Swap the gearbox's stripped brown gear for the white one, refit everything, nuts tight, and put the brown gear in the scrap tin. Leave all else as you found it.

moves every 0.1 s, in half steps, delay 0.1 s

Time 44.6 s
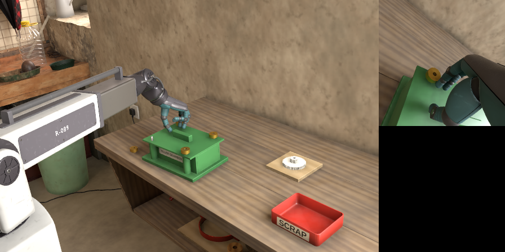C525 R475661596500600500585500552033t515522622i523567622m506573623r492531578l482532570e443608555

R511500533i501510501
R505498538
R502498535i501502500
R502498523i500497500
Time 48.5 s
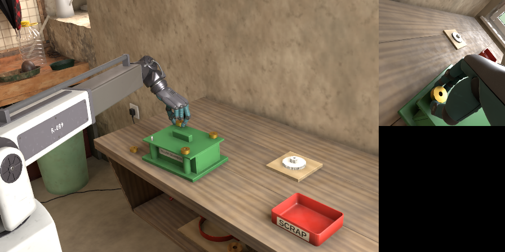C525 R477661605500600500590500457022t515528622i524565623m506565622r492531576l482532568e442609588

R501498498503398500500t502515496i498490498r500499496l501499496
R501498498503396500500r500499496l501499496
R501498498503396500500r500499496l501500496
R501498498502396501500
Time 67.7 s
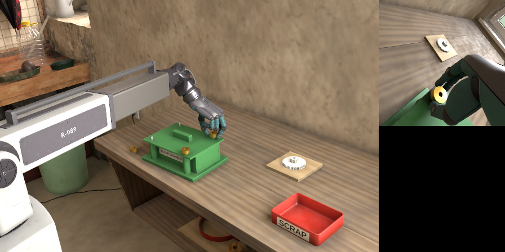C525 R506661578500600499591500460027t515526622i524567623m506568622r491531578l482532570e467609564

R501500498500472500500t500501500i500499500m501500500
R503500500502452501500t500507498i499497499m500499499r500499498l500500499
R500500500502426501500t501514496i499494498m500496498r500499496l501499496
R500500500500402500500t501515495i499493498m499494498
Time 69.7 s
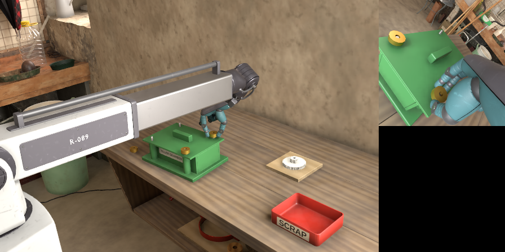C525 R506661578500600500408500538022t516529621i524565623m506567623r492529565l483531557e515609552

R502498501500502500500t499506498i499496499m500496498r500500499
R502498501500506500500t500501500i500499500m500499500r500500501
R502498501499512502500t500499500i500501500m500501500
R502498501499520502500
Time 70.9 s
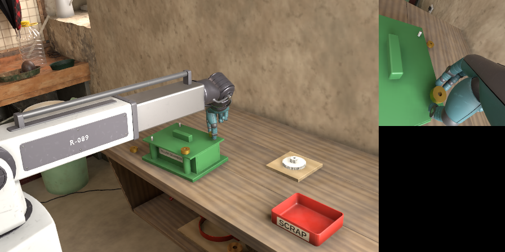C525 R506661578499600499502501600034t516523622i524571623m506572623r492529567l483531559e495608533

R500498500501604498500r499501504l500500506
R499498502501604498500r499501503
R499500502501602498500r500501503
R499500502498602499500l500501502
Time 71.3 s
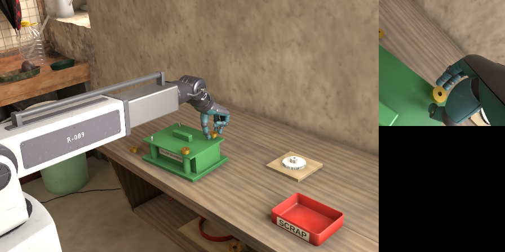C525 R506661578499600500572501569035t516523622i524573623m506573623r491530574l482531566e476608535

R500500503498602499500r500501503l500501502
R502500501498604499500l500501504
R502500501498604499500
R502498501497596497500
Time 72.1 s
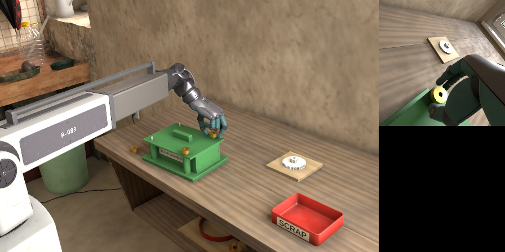C525 R506660578500600500593500463035t516523622i524573623m506573623r491531578l482532570e466608563

Rt499501500i500499500m500499500
Rt499504500i500496500m500495500
R503500500500498500500
R503500500500496500500t500504500i500496500m500495500
R500500500t500504500i500496500m500495500
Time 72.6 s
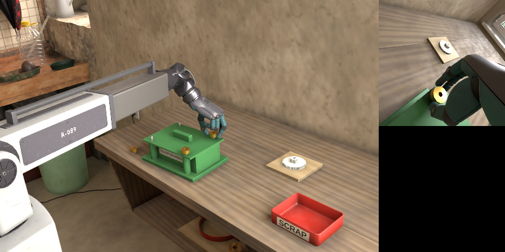C525 R506661578500600500593500464028t515526622i524569623m506568623r491531578l482532570e466608563

R500500500500496500500i500496500
R501500498500490500500t500504500i500496500m501500500
R501500498500474500500t500503499i500499500m500498499
R500500500500452500500t501509497i499497499m500495498r500499497l501500498
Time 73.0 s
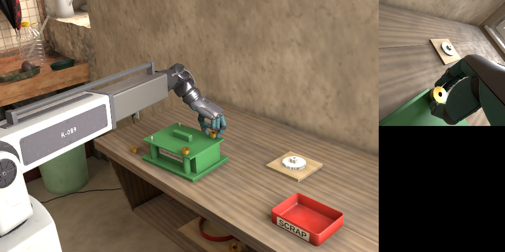C525 R506661578500600500596500471024t515527622i524566623m506567623r491531578l482532570e466608562

R500500500500422500500t501514495i499494498m499491497r500499496l501499496
R501500498502396501500r500499496l502499496
R501500498502388501500t499513496i499493499m500491497r500499496l502499496
R503498500501390498500r500499496l501500496
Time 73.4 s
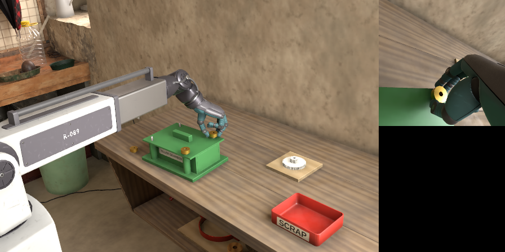C525 R506661578499600499594501533021t517530621i523566622m506566623r492530575l483531566e467608547

R503498500503390500500r500499496l501499496
R503500500503390500500r500499496l501499496
R503500500503390500500r500499496l501500496
R503498500502386501500
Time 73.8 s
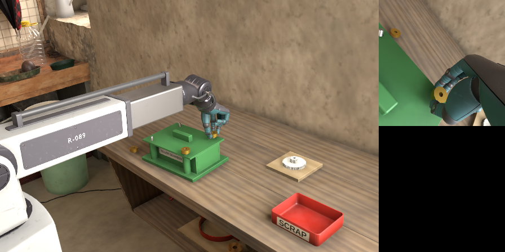C525 R506661578500600499539501592021t517529621i523565623m506565623r492529571l484530561e479608534

R504498501502384501500t498514496r500499496
R504498501502382501500r500499496l500500498
R502496501500384503500
R503496503500388503500
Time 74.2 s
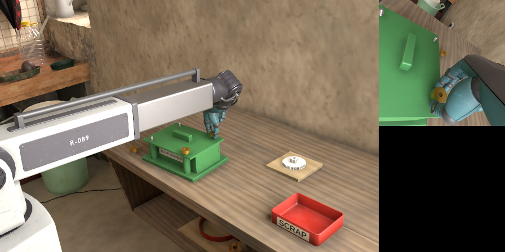C525 R506661578501600500455501589021t516529622i523565623m506565623r492528567l484531558e501608536

R503484503500422503500i500495498m500493497r500501497
R503470500
R512468489499516502500
R528476474499548502500t499512496i499497500m499492498r500501498
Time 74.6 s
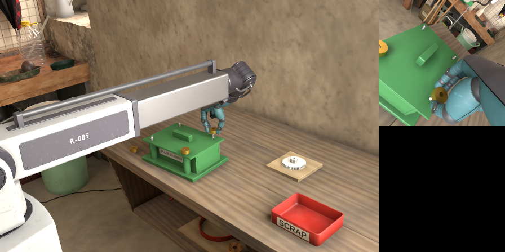C525 R506657578500600500422500563021t514529622i524564622m507566623r492528565l484531556e512606546

R543498455500572500500t500510497i499498500m499493498r500501497
R553520443500590500500t501511496i499496499m499492497
R557538438500598500500t501512496i499495499m500491497
R555550441501600498500t501513496m500490497
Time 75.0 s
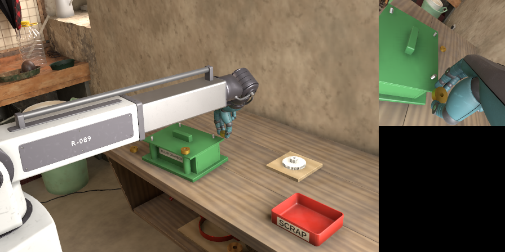C525 R516658567500600499469501595021t514529621i524565623m506567623r492529564l483531556e510605529

R544566451501600498500m500491497
R534576463501598498500
R521580478500592497500
R508578491500584497500
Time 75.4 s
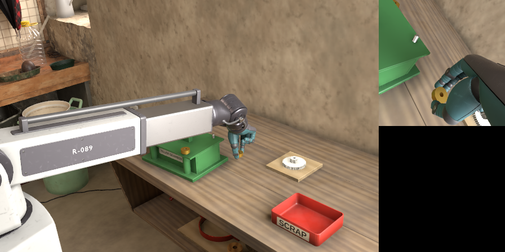C525 R525673558499600500542500591021t514529621i523565623m506566623r492529564l483531556e500616516

R501556498500554497500
R502532501498520499500
R502514501
R499506502t502509497i500497499m500493497
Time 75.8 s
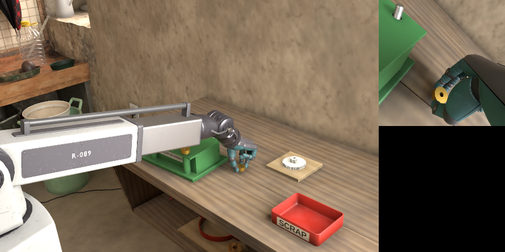C525 R526683557500600500569500572021t514529621i523565623m506566623r492529564l483531556e491627518

hold
hold
hold
hold
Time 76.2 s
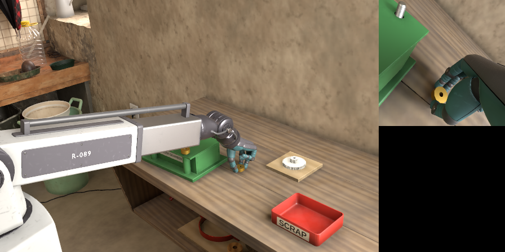C525 R525683557500600500569500572022t515529621i524565622m506566623r492529564l483531556e491627519

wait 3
Rt500506499i500499500m500496499r500500499
Rt500501500i500499500m500499500r500500499l500500501
Rt500499500i500501500m500501500r499500500l499500500
R500498500r499500500l501500500
R500480500t500499500i500501500m500501500r500500499l501500500
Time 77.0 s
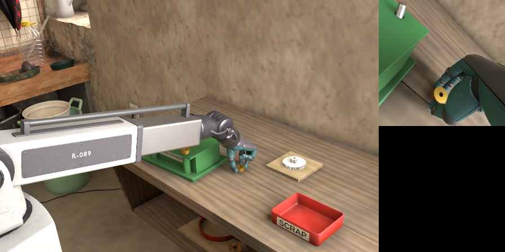C525 R525683557500600500569500573024t515527622i524565623m506567623r492529564l483531556e491627519

R499456502500508500500t500499500i500502500m500501500r501500500l501500500
R492436501500540500500t500496500i500504500m500504500
R479426498500576500500t500493500i500508500m500508500r500500504l500501504
R459428496500594500500i500507500r499499506l500500505
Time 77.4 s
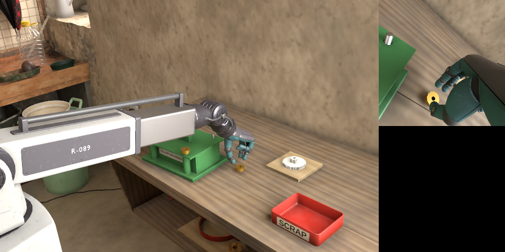C525 R524673557499600500582501557029t515525622i524568623m507570623r493529565l483531556e487620520

R443438496500598500500i500506500r499501509l499501510
R429452495500600500500t500498500l499500505
R421462494498600499500m500501500l499501508
R420468493497598500500r499502505l500501506
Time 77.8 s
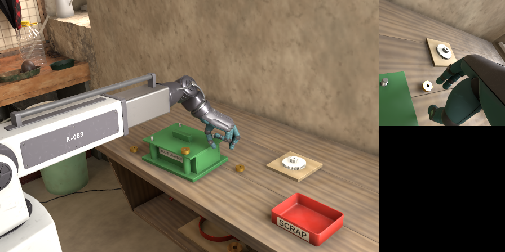C525 R512661556499600501600501496040t515520622i524575623m507576623r492529573l482531564e470608533

R419470494497598503500
R417474493497598503500
R417480493497596503500l500501502
R431496494497584503500
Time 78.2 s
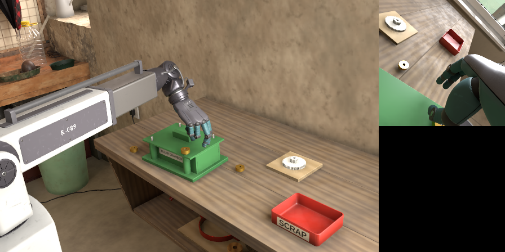C525 R492654554501600501564501423041t515520622i524576623m507576623r491531578l482532570e459603549

R451514496497566503500
R473520498497538503500
R493518499499516502500
R500512500
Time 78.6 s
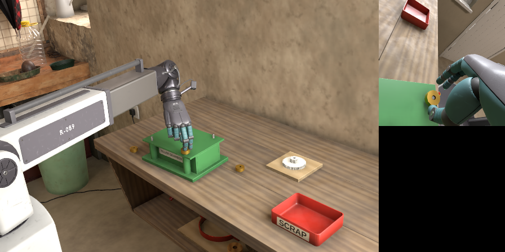C525 R483655553501600500529500404042t515519622i524576623m507576623r491532579l482532570e459604557

hold
hold
hold
R503518500t500503500i500498500m500496500
R504532498t500507500i500494500m500493500
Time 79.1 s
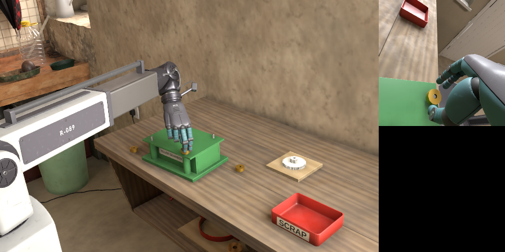C525 R482657553501600500527500404042t515519622i524576623m507576623r491532579l482532570e459605557

R501524498t500510500i500491500m500490500
R500508500t500509500i500490500m500495500
Rt500503500i500497500m500495500
R503500500t500497500i500497500m500497500
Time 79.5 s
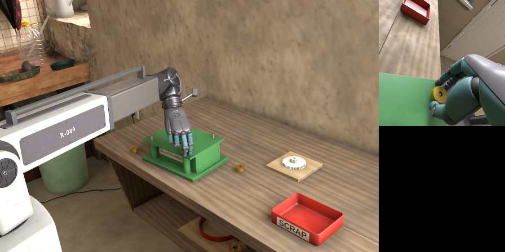C525 R482662553501600500527500404025t515527622i524567623m507567623r491532579l482532570e459609557

Rt500504499i499499500m500497499r500500499l501500500
R503500500500496500500t501510497i499496499m500496498r500499496l501499497
R502500501500482500500t501509498i499498499l502499496
R501500498500464500500t501506498r500499496
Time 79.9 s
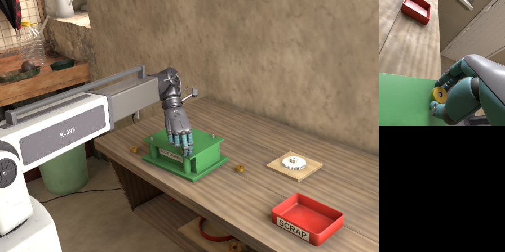C525 R483661553500600500528500404024t515527622i524566623m506566623r491531578l482532570e459609557

R501500498500436500500t500506498i499497499m500495498r500499496l502500496
R501500498500412500500t500508498i499495500r500499496l501499496
R501500498500402500500t500510497i500495499m500495498r500499496
R500498500500398500500t500512497i500494499m499494498r500499496l501499496
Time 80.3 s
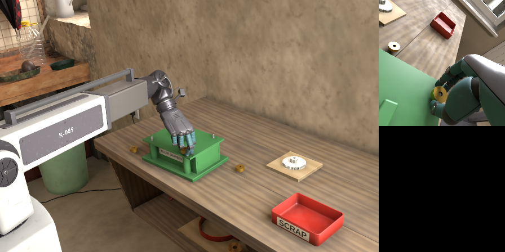C525 R483662553500600500567500426023t516528621i523567622m506565622r491530574l483531564e450609549

R500500500501400498500t500513496r500499496l501500496
R501500498501408498500r500499496
R501498498501442498500t499513496i499493499m500493498r500499496l500500498
R501498498503480500500r500500496l500500498
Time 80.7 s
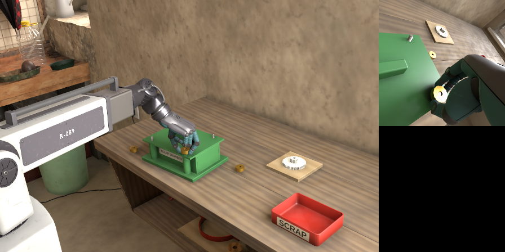C525 R482662553500600499600500492022t516529621i524567623m506565622r491529569l484530559e443609530

Ri499492498r500500496
Rt498508498i499494499m500496499r500500496l500501499
Rt499506498i499496499m500497499r500500498
R503500500t500502500i500499500m500499500r500500501l500500501
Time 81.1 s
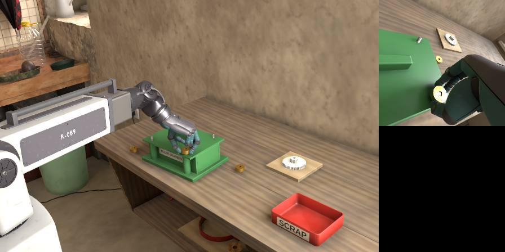C525 R482661553500600500600500501022t516529621i524566623m506565622r492528566l483530557e443609527

R503500503t501500500i500501500m500500499
R493498515m500501500
R484500528t500500499i500501500m500501500
R480500533t500499500i500501500m500499500
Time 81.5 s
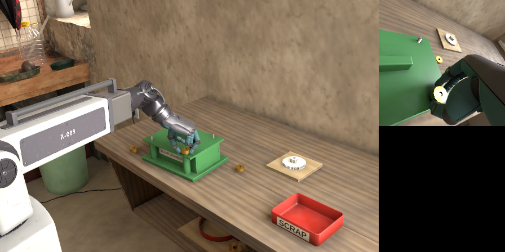C525 R482661554500600500600500500025t516528622i524568623m505568623r492528567l483531558e443608528

R480502527t500496500i500503500m500497498
R470502517t500495500i500505500m500497498r500500503l500500504
R463502503t499496500m500496497r500500505l500499505
R466500487t499497500m500494497r500500505l500501508
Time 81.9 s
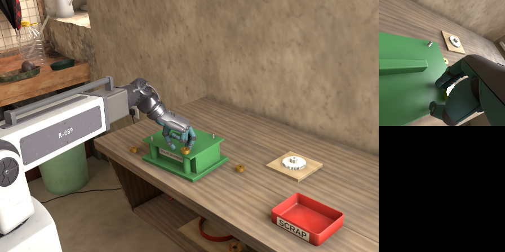C525 R478661559500600500600500501032t516526622i524570623m506576624r492528567l483530558e439608533

R474500475m500493498r500501503l500501505
R489500467m499495499r500501503l500501504
R500500463r500501503
R505502463r500501503l500501502
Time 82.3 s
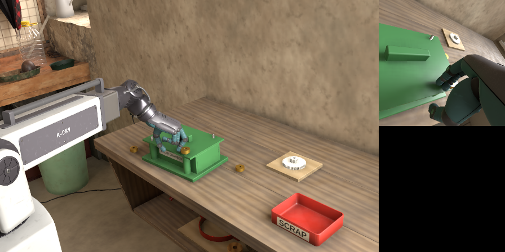C525 R471661556500600501600500501034t515522622i524573623m507569621r492529574l482531565e433608529

R508502465m499504501l500501502
R516502469i499502500m499503501r500502502l500501505
R526502472i499504500m500503501l500501504
R534502484i499507501
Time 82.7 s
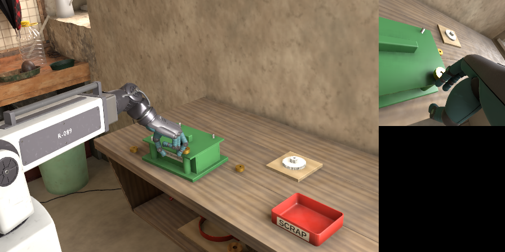C525 R472661549500600501600500501032t515522622i524568622m506571622r492530577l482532568e434608522

R537502497i500509501
R532502511i501511501
R525500523i502509500
R514500533i502506500
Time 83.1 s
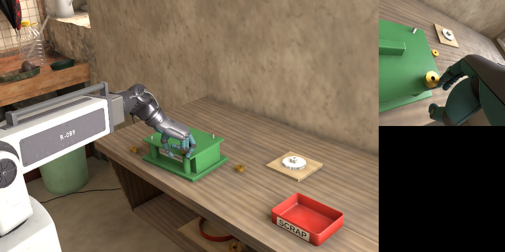C525 R479661547500600500600500500036t515522622i522573623m506573623r492532578l482532570e439608521

R504500535
R501500533i500497500
R501500533i500495500
R493502530
